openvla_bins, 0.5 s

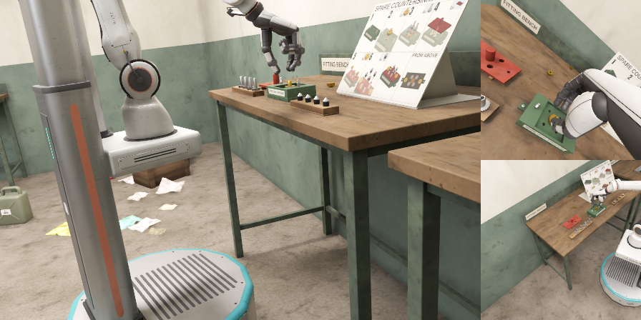R 145 -313 1362, 18 94 29, 93 -26 27, 29, tips 22 42 177, 34 91 178, 9 92 178, -14 57 94, -30 56 85. Base. Camera 1058, -11 -95 -28

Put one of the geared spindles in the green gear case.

78 112 194 122 85 119 54 128 128 128 128 128 128 128 128 128 128 128 128 128 128 128 128 128 128
